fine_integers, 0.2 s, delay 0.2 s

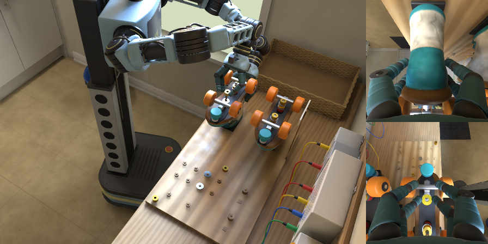R 419 -181 287, -19 -54 -82, -94 34 0, 30, tips 19 -23 131, 19 23 131, -19 17 133, -19 -18 133. L 466 -51 155, -28 -77 -57, 94 -34 0, 66, tips 19 41 131, 19 -41 131, -19 -42 131, -19 42 131. Base. Camera 418 -1084 1118, -11 65 -75, 98 19 2
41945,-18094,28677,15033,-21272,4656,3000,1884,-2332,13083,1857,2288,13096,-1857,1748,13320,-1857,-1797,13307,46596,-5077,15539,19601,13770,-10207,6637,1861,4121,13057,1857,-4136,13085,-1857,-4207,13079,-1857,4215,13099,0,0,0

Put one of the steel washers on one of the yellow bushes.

41893,-18272,28269,15031,-21268,4658,2960,1884,-2309,13159,1857,2274,13172,-1857,1195,13181,-1857,-1294,13180,46602,-5067,15537,19604,13764,-10195,5174,1857,1254,12467,1957,166,11786,-1757,97,11782,-1757,-82,11895,-5,-10,4
